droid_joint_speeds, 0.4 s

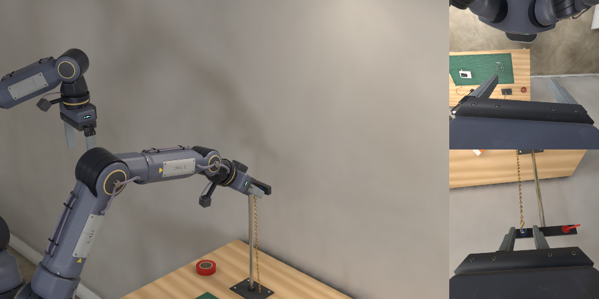R joints -26 33 -21 76 -14 26 7, 695 -144 361, 76 10 -65, -13 99 0, 36. L joints -57 12 -9 69 -12 114 45, 304 55 521, 0 0 -100, 0 100 0, 110. Torso joints 519. Camera -389 -1575 1270, 52 75 -40, 81 -58 -3

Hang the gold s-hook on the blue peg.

[-0.23, -0.35, -0.12, 0.24, -0.12, 0.13, 0.09, 0.67, 0.00, 0.00, 0.00, 0.00, 0.00, 0.00, 0.00, 0.00, 0.000]
